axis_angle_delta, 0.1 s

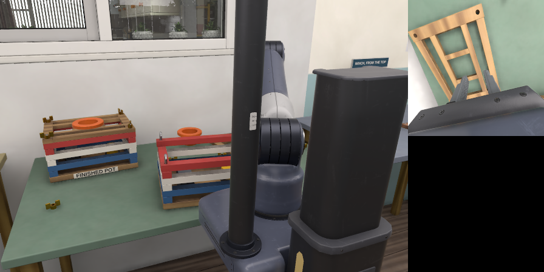R 644 -280 123, 0 0 -100, -98 -17 0, 38. Base. Camera -546 417 549, 88 -33 -34, -35 -94 0

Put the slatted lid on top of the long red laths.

position: 0.0 0.0 -2.9; rotation: 0.45 0.89 0.02 0.1
base: 0.0 0.0 0.0
